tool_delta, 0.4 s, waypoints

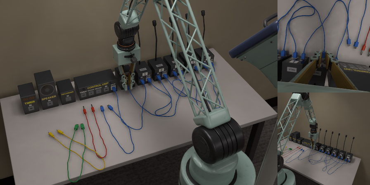R -54 1254 1511, 1 100 -3, -92 0 -38, 14. Base. Camera 1317, 0 65 76, 100 0 0

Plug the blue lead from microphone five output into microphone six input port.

R493501512500497501486 B500500500
